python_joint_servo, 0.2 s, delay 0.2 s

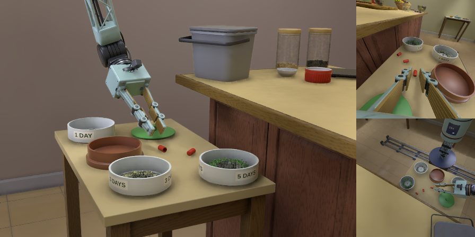R joints -30 74 88 -60 63 -20, 797 143 67, 15 -81 -57, -98 -18 0, 27. Torso joints 186. Camera 348 -1030 437, 40 88 -27, 91 -41 1
arm.servo_j([-0.524, 1.289, 1.527, -1.046, 1.097, -0.346])
arm.gripper.move(0.027)
torso.move(0.186)

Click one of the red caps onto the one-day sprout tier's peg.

arm.servo_j([-0.502, 1.329, 1.505, -1.065, 1.085, -0.332])
